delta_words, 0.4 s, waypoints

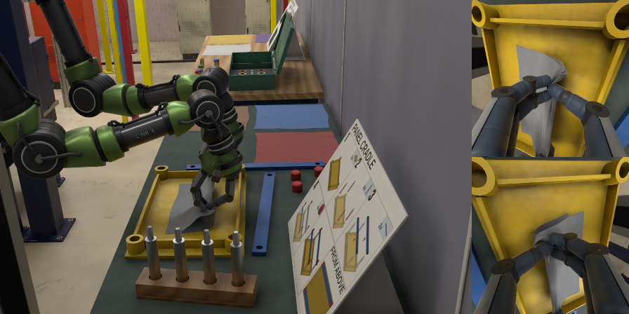R -90 596 1088, -35 94 1, -94 -35 4, 0, tips 0 -5 142, 12 7 144, -12 6 144. L -85 596 1275, -35 94 2, 94 35 -3, 0, tips 0 6 142, 12 -8 145, -12 -4 144. Base. Camera 668, -2 40 92, 100 4 0

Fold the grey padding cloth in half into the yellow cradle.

R right 24 down 23 near 2 tipleft 1t500515491i500487494m500488494 L right 24 down 23 tipleft 2t500484491i500514494m500512494
